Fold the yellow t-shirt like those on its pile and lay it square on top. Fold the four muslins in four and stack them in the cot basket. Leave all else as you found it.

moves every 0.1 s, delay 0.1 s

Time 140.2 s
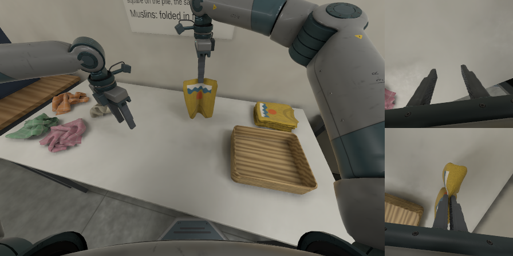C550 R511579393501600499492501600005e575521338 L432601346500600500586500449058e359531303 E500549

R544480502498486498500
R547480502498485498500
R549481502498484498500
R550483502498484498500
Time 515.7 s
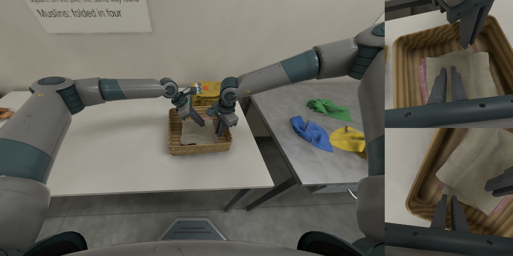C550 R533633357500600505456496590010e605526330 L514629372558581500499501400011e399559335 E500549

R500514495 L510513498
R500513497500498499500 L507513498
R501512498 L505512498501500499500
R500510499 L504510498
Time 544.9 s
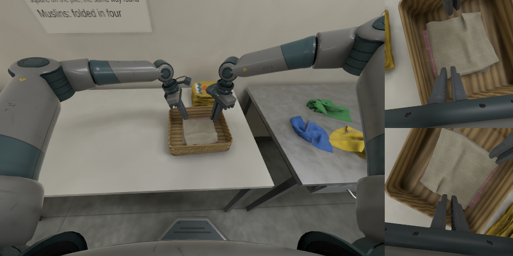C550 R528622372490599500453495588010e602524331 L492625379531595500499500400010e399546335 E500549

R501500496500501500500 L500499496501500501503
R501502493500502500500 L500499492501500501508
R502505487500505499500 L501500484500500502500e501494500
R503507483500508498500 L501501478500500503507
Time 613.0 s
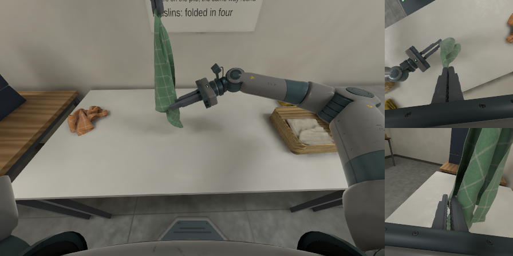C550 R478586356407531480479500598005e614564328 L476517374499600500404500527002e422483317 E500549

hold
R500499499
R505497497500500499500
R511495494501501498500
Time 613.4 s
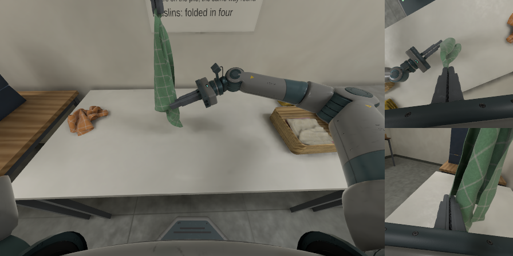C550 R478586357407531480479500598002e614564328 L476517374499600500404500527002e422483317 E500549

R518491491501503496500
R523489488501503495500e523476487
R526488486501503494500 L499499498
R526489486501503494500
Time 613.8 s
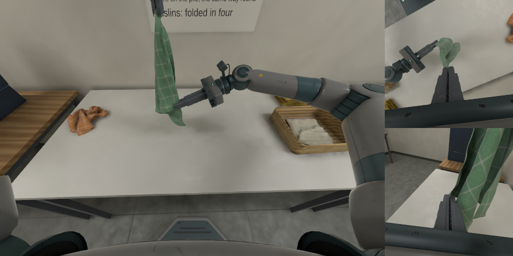C550 R483584355408534482481500598002e619559325 L476517374499600500404500527002e422483317 E500549

R522491488501503495500
R517493491501502496500
R510495495
hold
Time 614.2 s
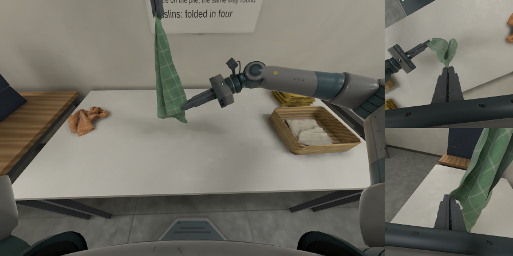C550 R491582351409540486485500599002e627552320 L476518374499600500404500527002e421484318 E500549

hold
hold
hold
hold
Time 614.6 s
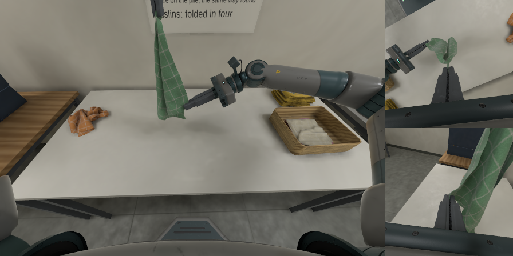C550 R492581351410541486485500599002e628551319 L476518374499600500404500527002e422484317 E500549

R500499498500501500500
hold
hold
R499499499
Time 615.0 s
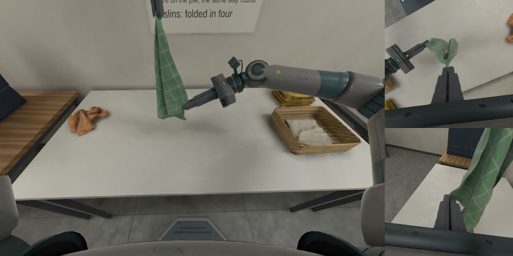C550 R492581350410541487485500599002e628551319 L476518374499600500404499527002e422484317 E500549

hold
hold
hold
hold
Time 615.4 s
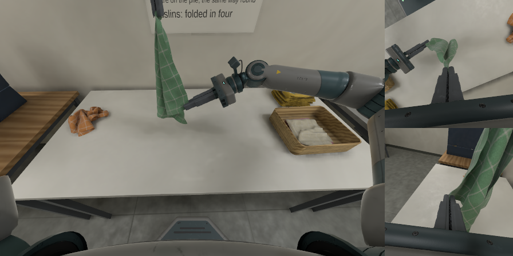C550 R492581350410541487485500599002e628551319 L476518374499600500404500527002e422484317 E500549

hold
hold
hold
hold
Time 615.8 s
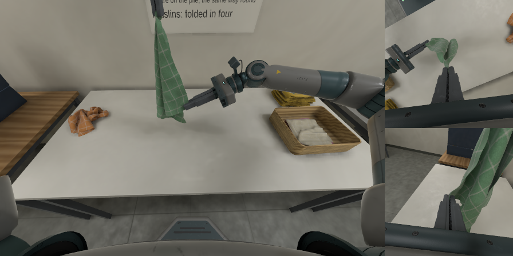C550 R492581350410541487485500599002e628551319 L476518374499600500404500527002e422484317 E500549

hold
hold
hold
hold
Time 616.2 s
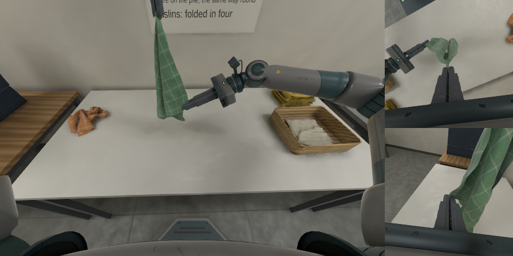C550 R492581350410541487485500599002e628551319 L476518374499600500404500527002e422484317 E500549

hold
hold
hold
hold
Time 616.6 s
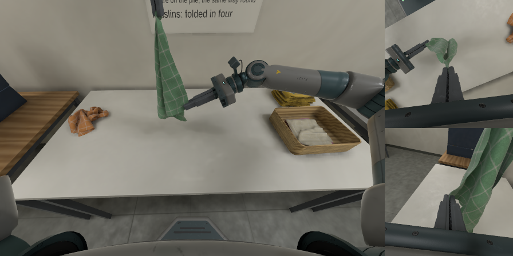C550 R492581350410541487485500599002e628551319 L476518374499600500404500527002e422484317 E500549

hold
hold
hold
hold
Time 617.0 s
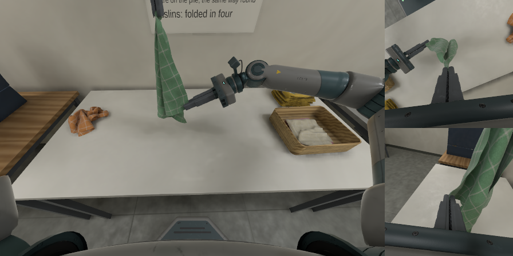C550 R492581350410541487485500599002e628551319 L476518374499600500404500527002e422484317 E500549

hold
hold
hold
hold
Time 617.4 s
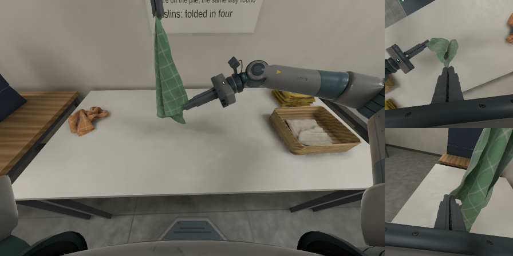C550 R492581350410541487485500599002e628551319 L476518374499600500404500527002e422484317 E500549

hold
hold
hold
hold
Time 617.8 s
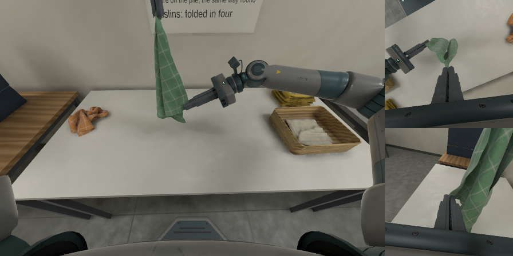C550 R492581350410541487485500599002e628551319 L476518374499600500404500527002e422484317 E500549

hold
hold
hold
hold
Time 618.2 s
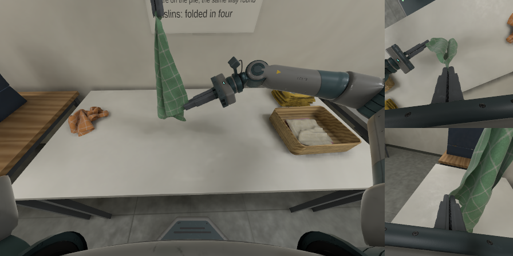C550 R492581350410541487485500599002e628551319 L476518374499600500404500527002e422484317 E500549

hold
R501499498500500499500 L499499498500499500500
R503498498 L498499497500498500500
R506496496500500497500 L497499495500495500500
R510494495501501495500 L495500492500492499500
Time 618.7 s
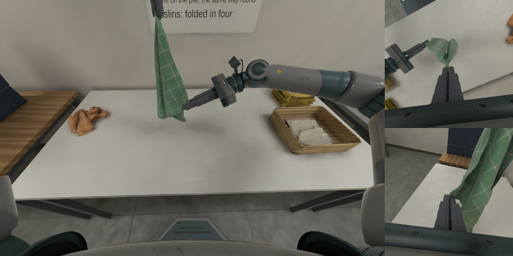C550 R493581350410541487485500599002e628551319 L476518373499600500403499525002e421484317 E500549

R514492493501501493500 L494500490500488499500
R518491491501502492500 L492500487500485500500e490494490
R522489489501502490500 L491501485500482500500e490489485
R526487488501502489500e511466484 L491502483500479500500e488488484
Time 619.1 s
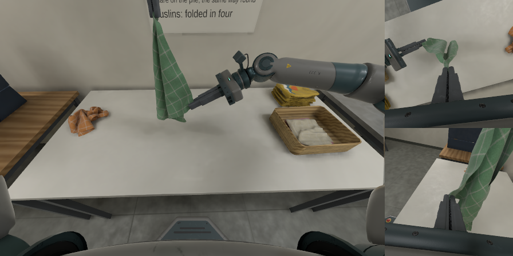C550 R497579348413547488487500599002e631545316 L474518371500600500401500514002e418483316 E500549

R527485488501502488500 L491503482500478500500e485492486
R527486489502502487500 L490503482500477500500e484494488
R526486489502503486500 L490504482500477500500e484495488
R526486489501503486500 L490505481500477500500e485495488
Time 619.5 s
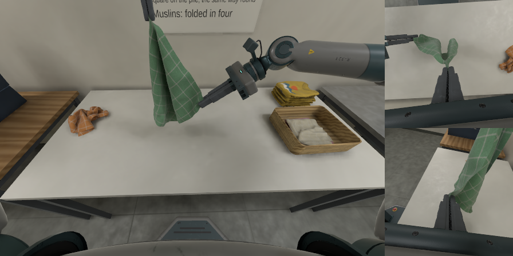C550 R508574345420560492490500599002e635532310 L471519365500600500401500485002e413478310 E500549

R525484489501503486500 L492505480500477499500e485495488
R525485489501502486500 L492506479500477499500e485495488
R525484490501502485500 L493507479499477499500e485495487
R525483490501502484500 L492509479499477499500
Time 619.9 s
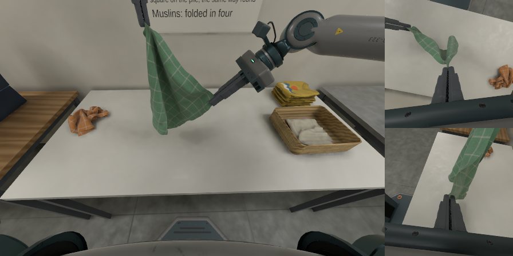C550 R517569341431572495493500600002e637522304 L469521359500600500409500458002e407476305 E500549

R524483490501502483500 L493510479499477499500
R524482490501502483500 L493511478499477499500
R523482490501502483500 L493512477499477499500
R523482491500502483500 L494513478500477499500
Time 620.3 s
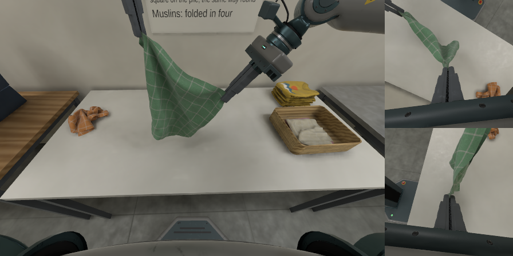C550 R525563338446584498495500600002e637512300 L466525352501600500424501435002e401474300 E500549

R521483491500503483500 L494515478500477499500
R520484492500503483500 L495516479500477498500
R517485492501502484500 L496517479499477498500
R516486492501501485500 L496518480499477498500
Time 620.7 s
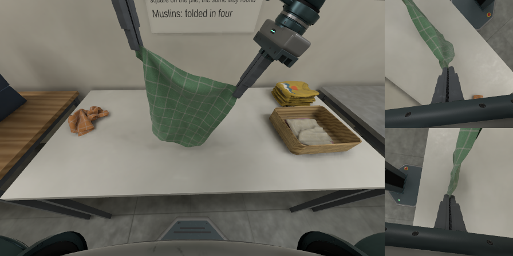C550 R532558336461592499498500600002e633502297 L465530346502600500442502419002e395473295 E500549

R514487493500501486500e484476497 L497520480498477499500
R514487493500501487500 L497523481498477498500
R512488494500501488500 L497524482499478498500e488504495
R510489494500501489500 L498523484499480498500e486509500
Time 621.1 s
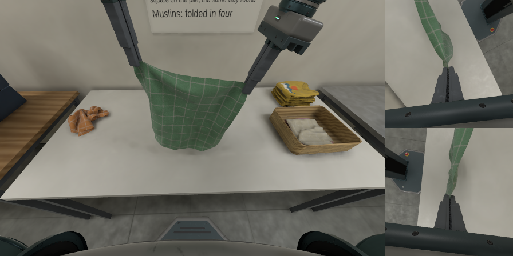C550 R538554334477597500499500600002e629494296 L464537339504600500467501406002e391473291 E500549

R508490495500501490500 L498521486499483499500e487512505
R506492496500501491500 L499519488499485499500e490511505
R505494497500501493500 L499516490499488499500
R504495497500500494500 L500513491499490499500
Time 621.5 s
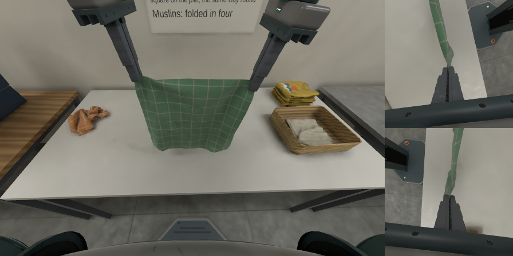C550 R541550332490600500501500600002e625489295 L463546334506600500490500400002e387476291 E500549

L500509494500493499500
R502497498500500498500 L500505496500495500500
L499502498
hold
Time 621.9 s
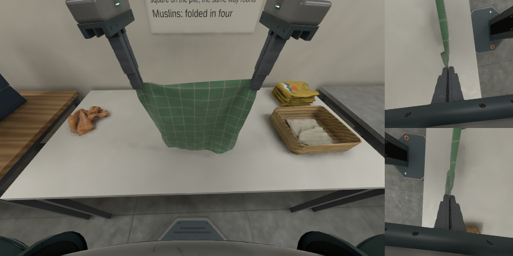C550 R542549332494600500501500600002e622486295 L463549333507600500499500400002e385477290 E500549

hold
hold
hold
hold
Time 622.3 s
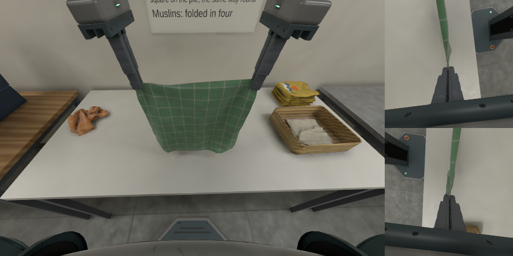C550 R542549332494600500501500600002e622486295 L463549333507600500499500400002e385477290 E500549

R500499498
hold
hold
hold
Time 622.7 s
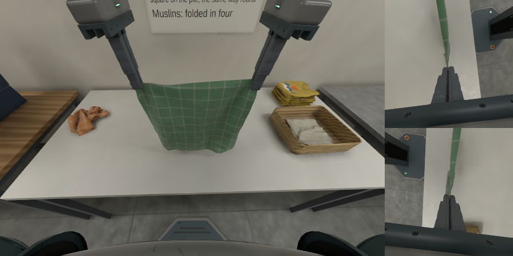C550 R542549332494600500501500600002e622486295 L463549333507600500499500400002e385477290 E500549

hold
hold
hold
hold
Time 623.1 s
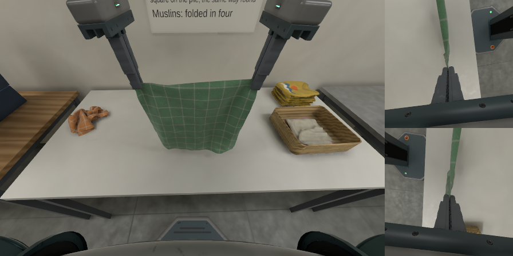C550 R542549332494600500501500600002e622486295 L463549333507600500499500400002e385477290 E500549

hold
hold
hold
hold
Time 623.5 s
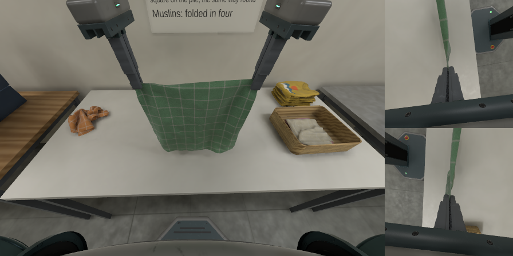C550 R542549332494600500501500600002e622486295 L463549333507600500499500400002e385477290 E500549

hold
hold
hold
hold
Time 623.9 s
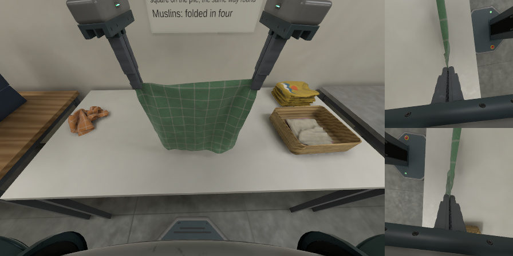C550 R542549332494600500501500600002e622486295 L463549333507600500499500400002e385477290 E500549

hold
hold
hold
hold
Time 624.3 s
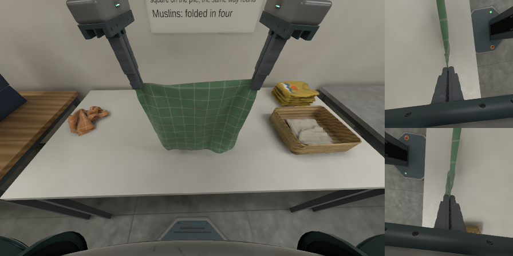C550 R542549332494600500501500600002e622486295 L463549333507600500499500400002e385477290 E500549

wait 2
R501500496 L500501496
R501502494 L500503493
R501506489 L499506489
R500510486 L499510486
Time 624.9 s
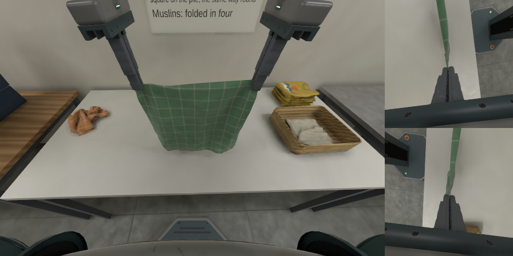C550 R542549331494600500501500600002e623486294 L463550332507600500499500400002e385477290 E500549

R500516486 L498515486e496502499
R500521489 L498521489e497503502
R501528500 L499528499e500507509
R502533511 L499533511e502511517
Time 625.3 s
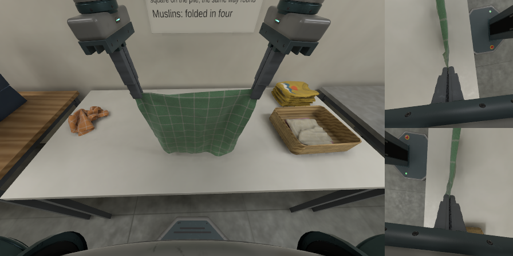C550 R542554328494600500501500600002e624488294 L463553328507600500499500400002e383477289 E500549

R501534522 L499534522
R501531529 L499531530
R501527535e492514521 L499527535
R501524539e490513521 L499524539
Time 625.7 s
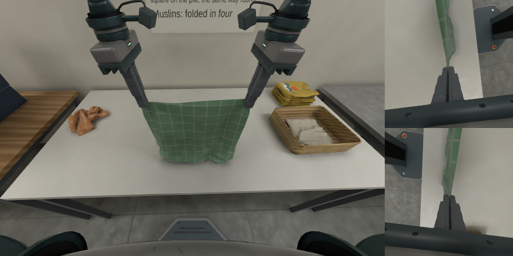C550 R542565332494600500501501600002e624493300 L463564332507600499499500400002e384481296 E500549

R501523541 L499523540
R501523541502500499500 L500523541e513516525
R501524540 L499524541502500500500e513516524
R501524540 L499525540
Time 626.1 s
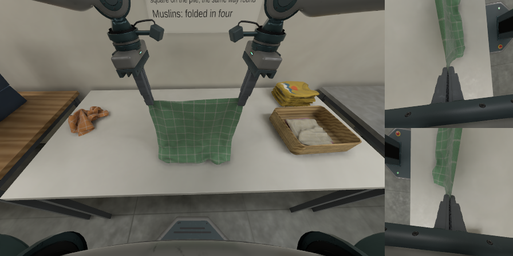C550 R542574346494600499501501600002e621498307 L463574347507600499499499400002e387487304 E500549

R501525539503501500500 L499525539503500500500
R501525539 L499525538
R502525539503500500500 L500525539e515518523
R501525539503500500500 L500525539502499501500
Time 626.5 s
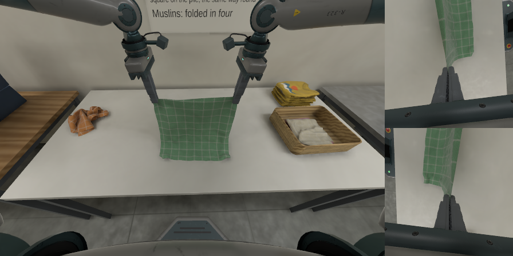C550 R542583360495600501501499600002e617503313 L463583361507600501499501400002e391493312 E500549

R501525539e485517519 L499525539503500501500
R501525539503500500500e485517519 L499525539
R501524539503500500500e484518519 L499525539504500500500e512526522
R501524540504500500500e484519519 L499524539e509534524
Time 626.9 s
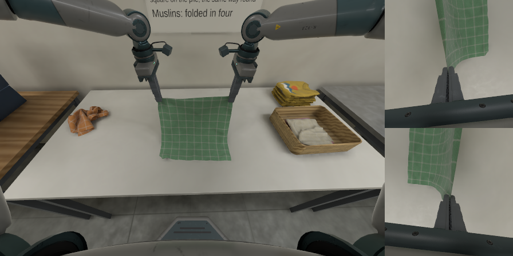C550 R542592373494600503501497600002e612509319 L463592374507600503499503400002e396499319 E500549

R502525540 L499525539504499500500e509536523
R501525539503500499500 L499524539e513533522
R501524539503501499500 L499525540503500500500e517528520
R501524539504501499500 L499524540504500500500
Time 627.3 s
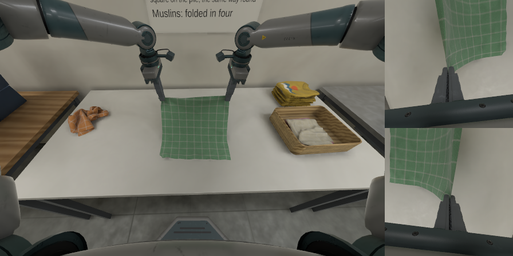C550 R543600387494600506501494600002e607515325 L463600387507600506499506400002e399510326 E500549

R502524538504500500500 L500524538504500501500
R502524537504500500500 L499524537504499501500
R502522534504500500500 L499522534504500501500
R501520531504500500500 L499520531
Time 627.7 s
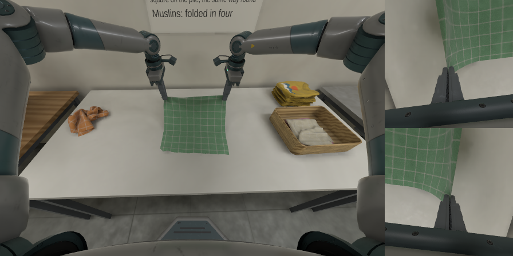C550 R543609400495599509501491600002e601523331 L464609401507599509499509400002e405518332 E500549

R501517527504500500500 L499517526503500500500
R501513523 L499514522503499500500e517518510
R501511518 L499511518503499500500
R501508514502500499500 L499508515
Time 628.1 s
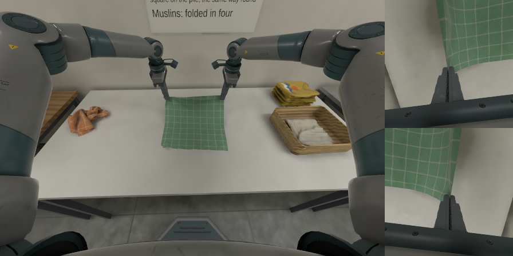C550 R543615409494599512501488599002e596529334 L464615409507599511499511401002e410526336 E500549

R501506510 L499506510
R501503507 L499504506
R501501503501501500500
hold
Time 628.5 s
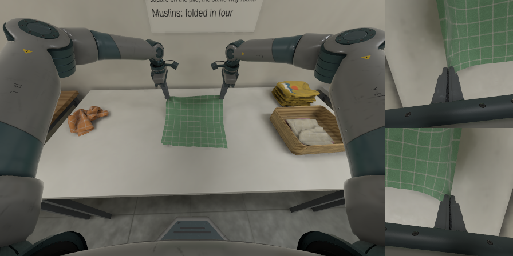C550 R543618414495599513501487599002e593532336 L464618415507599513499513401002e413528337 E500549

L499499500501500500500
hold
hold
L499499499
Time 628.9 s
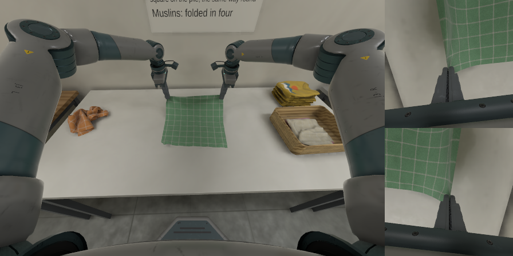C550 R543618415495599514501486599002e593532336 L464618415507599513499514401002e413528337 E500549

hold
R502498497 L500497497
R502496495 L500496496
R504493490 L502493492500501501500
R505490485500502500500 L503490488
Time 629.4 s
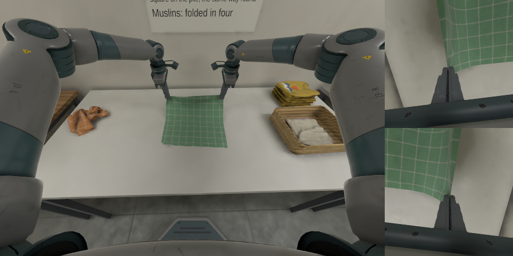C550 R543618414495599514501486599002e594532336 L464618415508599514499514401002e412528337 E500549

R507487479 L505487482500502501500
R507486474500503500500e516484490 L505485478500503500500
R507487469500503500500 L505487473500503500500
R505489466500504500500 L504489470500503500500e488484491
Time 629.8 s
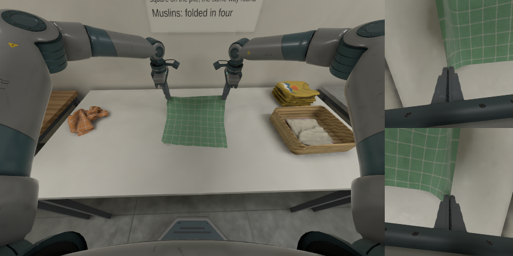C550 R545614407495599514504486599002e599527333 L466614409507599513496514401002e410524335 E500549

R503493463 L502493466501502500500e486484490
R501497462501502500500 L499496464e484484489
R499499461 L498500462501501500500e483487489
R498501460501500500500 L496501461501500500500e482489489
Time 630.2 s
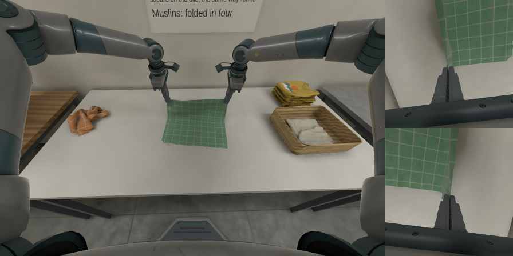C550 R546613395496599516507485599002e606522328 L467612398508599515494515401002e405518332 E500549

R498502460501500500500 L496503460501500500500e478499490
R498504461501500500500 L496503461502500500500e476502490
R498505463502500500500 L497506462
R498508464502500500500 L496508464502500500500
